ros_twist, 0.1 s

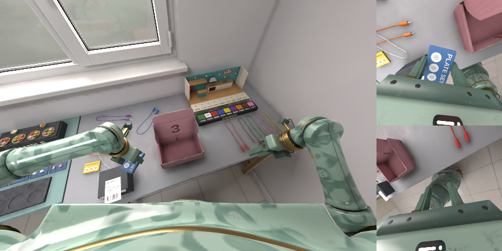R 316 -278 169, 7 38 -92, 2 -92 -38, 40. L 311 233 131, 9 -2 -100, -36 -93 -2, 57. Base. Head 0 54. Camera 111 0 653, 58 0 -81, 0 -100 0

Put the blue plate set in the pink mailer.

right_twist: {linear: {x: 0.000, y: 0.000, z: 0.000}, angular: {x: 0.00, y: 0.00, z: 0.00}}
right_gripper: {position: 0.040}
left_twist: {linear: {x: 0.011, y: -0.211, z: -0.013}, angular: {x: -0.01, y: 0.02, z: 0.70}}
left_gripper: {position: 0.053}
cmd_vel: {linear: {x: 0.000, y: 0.000}, angular: {z: 0.00}}
head: {pan: 0.00, tilt: 0.00}
